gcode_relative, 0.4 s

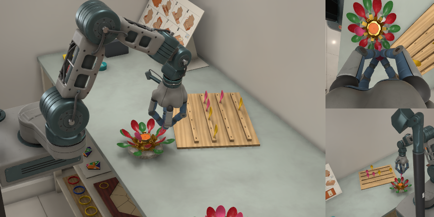R 431 -118 135, -2 16 -99, 90 -44 -9, 7, tips 0 -12 156, 14 0 155, 0 14 156, -14 0 156. Base. Camera -285 -1374 1085, 42 74 -53, 88 -48 1

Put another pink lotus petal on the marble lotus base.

G91 G1 X-22.4 Y8.5 Z-22.3 A1.1 B1.4 C-3.3 S0.0
M100 (thumb) 0.0 -1.4 1.3
M100 (index) 1.9 0.0 1.9
M100 (middle) 0.0 1.8 1.3
M100 (ring) -1.5 0.0 0.9
